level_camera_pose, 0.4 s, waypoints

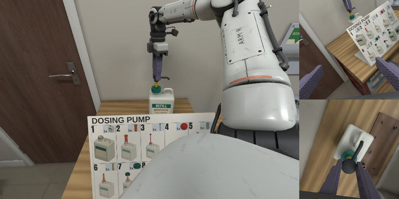R 35 294 618, 0 100 -2, 30 -2 -96, 33. L -365 213 -1, 36 48 80, 84 21 -50, 128. Head -58 35. Camera 560, 0 58 82, 100 0 0
R509573404500600498530498404033 L409553250536548580584521450128 E500500

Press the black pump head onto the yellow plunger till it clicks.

R509570404500600499530499404024 L409553250535548580584521451128
